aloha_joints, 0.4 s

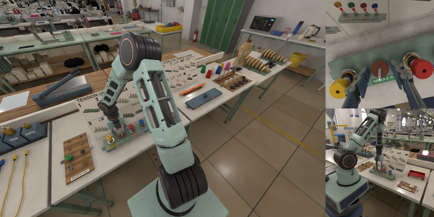R joints 13 43 29 110 -35 36 39, 486 83 56, 1 0 -100, -1 -100 0, 51. Torso joints 387. Base. Camera -13 90 725, 58 -39 -71, -56 -83 0
[0.231, 0.755, 0.514, 1.921, -0.618, 0.621, 0.689, 0.37, 0.387, 0.000, 0.000, 0.000]

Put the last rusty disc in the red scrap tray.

[0.230, 0.754, 0.513, 1.923, -0.619, 0.619, 0.691, 0.28, 0.387, 0.000, 0.000, 0.000]
